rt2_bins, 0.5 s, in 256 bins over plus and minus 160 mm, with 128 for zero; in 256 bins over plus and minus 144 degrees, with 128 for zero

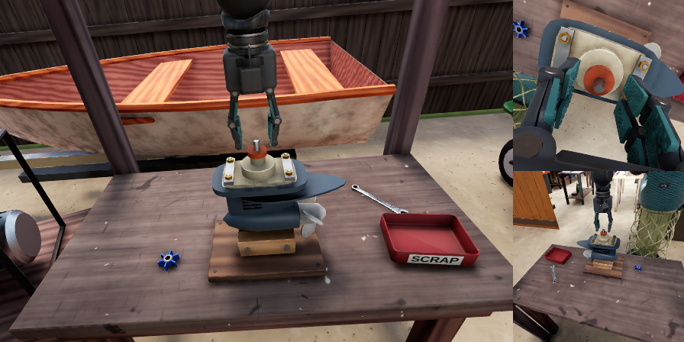R 698 -218 313, 0 0 -100, 26 -97 0, 51. Base. Camera 236 -331 553, 80 20 -56, 20 -98 -7

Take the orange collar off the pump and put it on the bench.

0 128 128 110 128 128 128 140 128 128 128
